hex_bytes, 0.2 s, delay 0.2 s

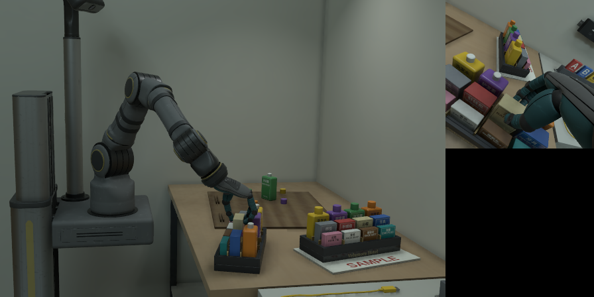R 48 367 1246, 5 97 25, 99 -2 -15, 20, tips 13 23 104, 18 55 105, 3 56 105. Base. Camera 470, 0 16 99, 100 -2 0

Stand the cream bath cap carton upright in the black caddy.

7F67F984A800800800F04800800800800800800800800800800800800
